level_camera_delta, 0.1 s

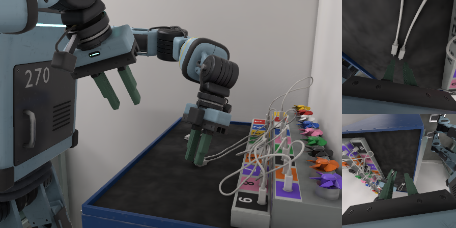R -82 113 569, 32 87 39, -95 27 18, 30. L 57 283 723, -27 94 -21, 62 1 -79, 22. Base. Camera 310, 0 24 97, 100 0 0

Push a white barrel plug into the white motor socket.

R500500500 L500510499500500500478 B500500500
